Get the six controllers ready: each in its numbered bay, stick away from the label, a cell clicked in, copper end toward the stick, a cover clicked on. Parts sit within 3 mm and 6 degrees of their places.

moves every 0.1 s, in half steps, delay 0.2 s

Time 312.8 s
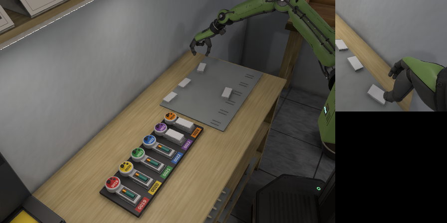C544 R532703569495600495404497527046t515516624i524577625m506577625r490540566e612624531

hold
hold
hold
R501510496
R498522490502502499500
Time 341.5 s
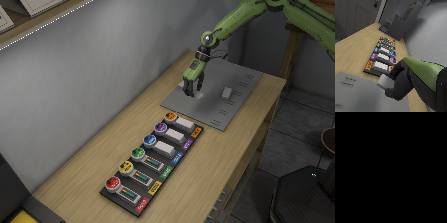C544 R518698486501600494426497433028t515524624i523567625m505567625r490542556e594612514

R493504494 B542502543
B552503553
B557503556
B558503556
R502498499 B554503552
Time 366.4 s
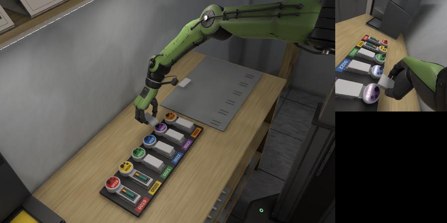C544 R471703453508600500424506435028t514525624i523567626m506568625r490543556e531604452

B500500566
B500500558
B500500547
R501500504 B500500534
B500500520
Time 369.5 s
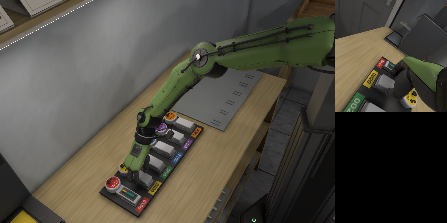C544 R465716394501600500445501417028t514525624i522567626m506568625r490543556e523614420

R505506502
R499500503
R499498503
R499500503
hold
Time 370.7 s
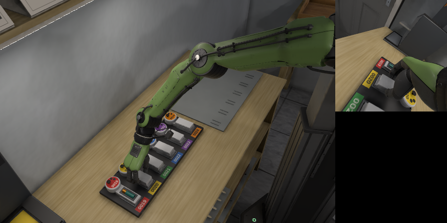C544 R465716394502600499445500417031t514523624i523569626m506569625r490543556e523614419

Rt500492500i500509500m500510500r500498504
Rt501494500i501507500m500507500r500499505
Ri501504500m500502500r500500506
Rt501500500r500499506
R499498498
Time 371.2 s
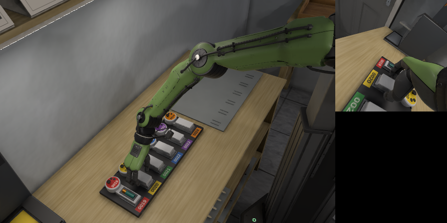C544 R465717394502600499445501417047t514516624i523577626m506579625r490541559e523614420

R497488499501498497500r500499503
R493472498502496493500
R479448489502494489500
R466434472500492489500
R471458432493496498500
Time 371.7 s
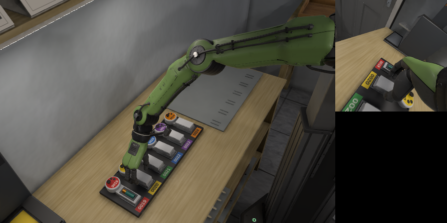C544 R465714394504600500446502416046t515516624i523578626m506577625r490540566e521611419

R484490397486500507500
R493504381483504512500
R497502380482506515500
R498498379482506515500
R500496379483508512500
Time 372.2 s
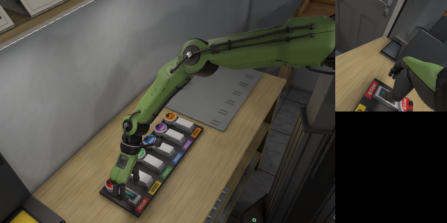C544 R459706373504600493448496415046t515516624i523578626m506577625r490540566e516607413

R502498378483514512500
R504496377483518512500
R510494377485524512500
R513494378488528509500
R516496386491534505500
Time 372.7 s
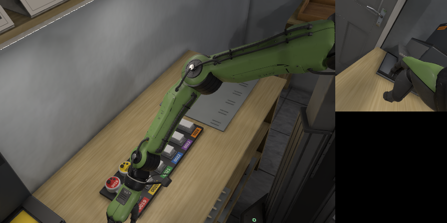C544 R459704337489597477439475425046t515516624i523578626m506577625r490540566e518617407

R517498394496538501500
R516500409501538497500
R515498424508540493500
R517498441513540489500
R519498453516538486500
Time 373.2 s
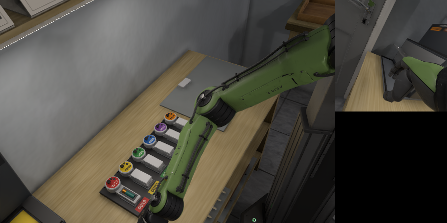C544 R463704311480595477421470447046t515516624i523578626m506577625r490540566e525634393

R519498465518534485500
R520494473518526485500
R518494485513518489500
R514496491508510493500
hold
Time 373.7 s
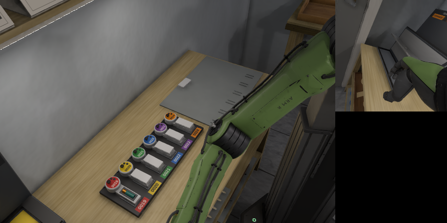C544 R468703299488599497405487473046t515516624i523578626m506577625r490540566e532641372

R502498499
R500500500500500500500
R500500500
hold
B500500492
B500500478
R499500503500502500500 B500500462
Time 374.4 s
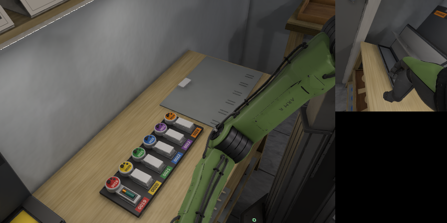C544 R470703298491600501403492477046t515516624i523578626m506577625r490540566e533641368

B500500448
R499500504 B500500438
B500500431
B500500429
R500500500 B500500430
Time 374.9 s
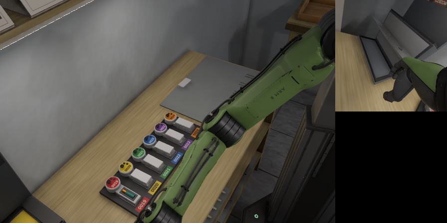C544 R460703319491600502401492490046t515516624i523578626m506577625r490540566e530641384

B500500436
B500500445
B500500456
R501498497 B500500470
B500500486
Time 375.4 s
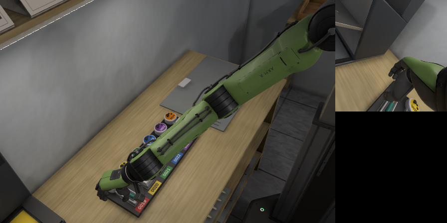C544 R448703366492600504402492515046t515516624i523578626m506577625r490540566e532641409

R501498496 B496500498
B486500502
B475500501
B464500500
B454500500
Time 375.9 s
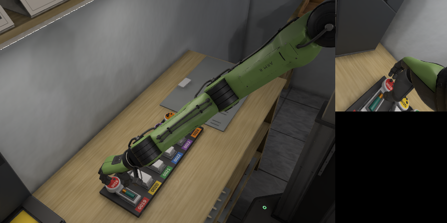C544 R448703380493600505403492522046t515516624i523578626m506577625r490540566e535641416

B446500500
B441500500
B436500500
B434500500
B434500500
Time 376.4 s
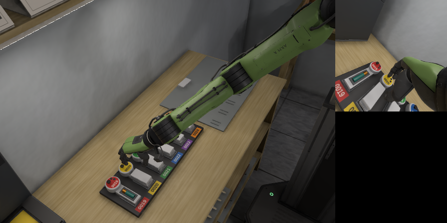C544 R461703399493600505403492522046t515516624i523578626m506577625r490540566e550641437

B436500500
B440500499
B446500499
B454500500
B462500500
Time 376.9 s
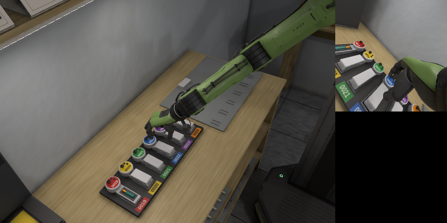C544 R482703427492600505403492522046t515516624i523578626m506577625r490540566e571641465

B473500500
B485500500
B495500498
B500500489
B501500475
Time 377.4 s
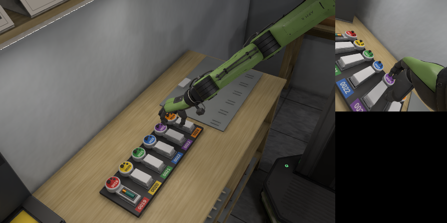C544 R495703445492600504403491522046t515516624i523578626m506577625r490540566e581641480

R501500502 B500500459
R502498506 B500500447
R502500506 B500500437
B500500431
R500500500 B500500428
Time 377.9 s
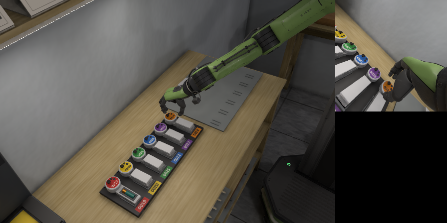C544 R494703466493600506406492533046t515516624i523578626m506577625r490540566e585641491

B500500428
B500500432
B500500439
B500500449
R499500496 B500500461
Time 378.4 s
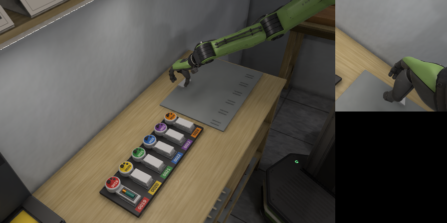C544 R504703514495600507418491557046t515516624i523578626m506577625r490540566e598641515

B500500475
hold
R499498496
hold
hold
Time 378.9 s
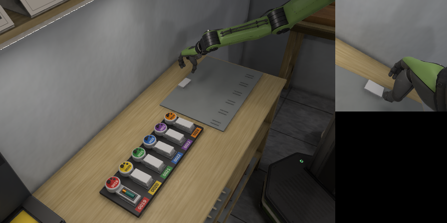C544 R513703536496600508426492567046t515516624i523578626m506577625r490540566e606641525

hold
hold
R496510499497500499500
R490524495497498499500
R483542494495496498500
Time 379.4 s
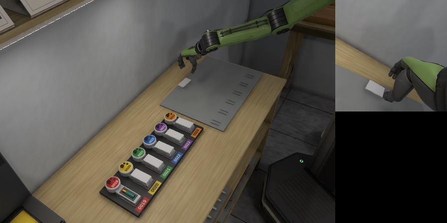C544 R512703535496600508426492566046t515516624i523578626m506577625r490540566e606641525

R480558492492494496500
R485562495492494496500
R495556498494496496500
R498540501495498498500
R500524500497498499500
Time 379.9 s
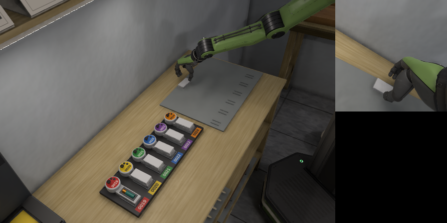C544 R508715534498600502423498564046t515516624i523578626m506577625r490540566e598641515

R501512502
R503506501
R500502500500500500500
hold
hold
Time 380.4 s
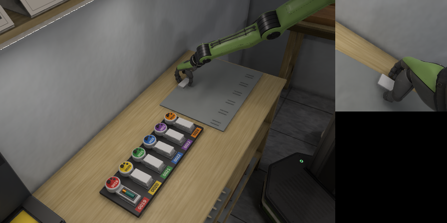C544 R508722534500600500422500563046t515516624i523578626m506577625r490540566e593638511

R502500499
hold
hold
Rt500504500i500495499m500496500
Rt500505500i500494499m500495500
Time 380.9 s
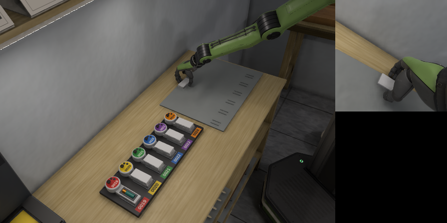C544 R509722534500600500422500563046t515516624i523578626m506577625r490540566e593638511

Rt500505500i500494500m500495500
Rt500504500i500496500m500495500
Rt500504500i500496500m500495500
Rt500504500i500495500m500495500
Rt499500500i500495500m499500500
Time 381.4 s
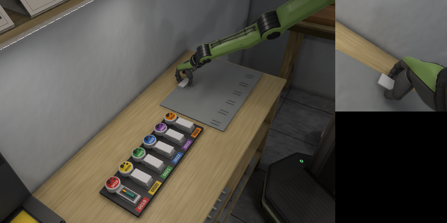C544 R509722534500600500422500563035t515521624i523571625m506571625r490540566e593638511

Rt500507499i500498500m500497499
Rt502523494i499492497m500490496r500500498
Rt504536487i498485495m500483494r500500497
R500498500t504538484i498481494m499481492
R500492500t504538484i498480493m499480491r500500497
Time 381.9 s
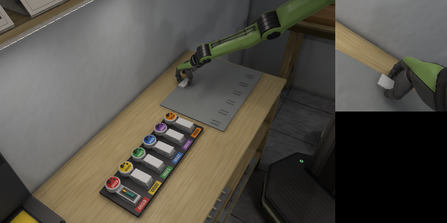C544 R508722534500600500422500563031t515523625i523568626m506569625r490540566e592638511

R500482500503502501500r500500497
R500462500505502502500
R500440500506502504500r500500497
R503424514509502507500
R508424533514498510500
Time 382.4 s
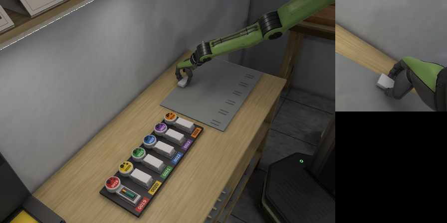C544 R508718534499600501423499563028t515525624i524568625m507568625r490540560e596640514

R516454573518490515500r500501498
R526486607519482517500
R538498622519472517500
R548494619518464515500t505537484r500501499
R560492601516456509500
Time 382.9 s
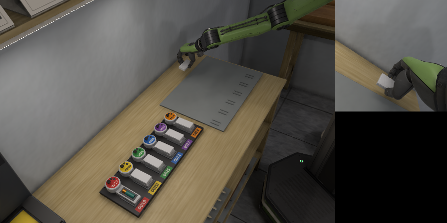C544 R511703549488598515420481557028t515525624i524568625m507568625r490541557e608638531

R573494582511450502500
R587500562506448493500
R600506547500448487500
R613508529494448479500
R623508517490450472500
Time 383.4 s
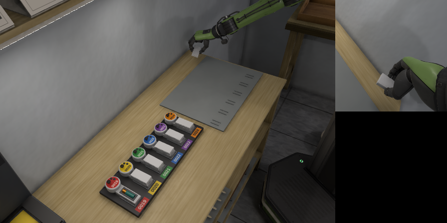C544 R528702575475595519406471517028t516525624i524568625m507568625r490542556e624623554

R627506509486456469500
R624502506484464468500
R610498503485472469500
R590494501488478473500
R561494499491486480500
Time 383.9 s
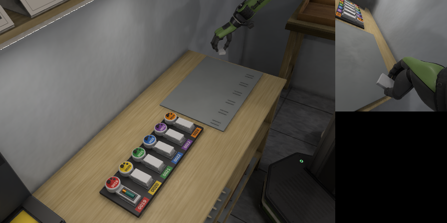C544 R561705579494600502403495476028t516525624i524568625m507568625r490542556e630605564

R538494499493492488500
R517496500
hold
R502500499
hold
